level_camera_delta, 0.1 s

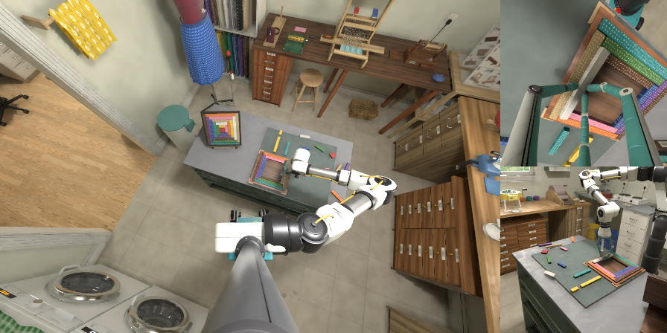R 239 1120 389, -12 99 4, -94 -13 32, 17, tips 0 -18 199, 10 9 198, -10 9 198. Base. Camera 1165, 0 93 36, 100 1 0

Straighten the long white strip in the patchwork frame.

R500498500503500509485t500506498i497496499m503496499 B500500500
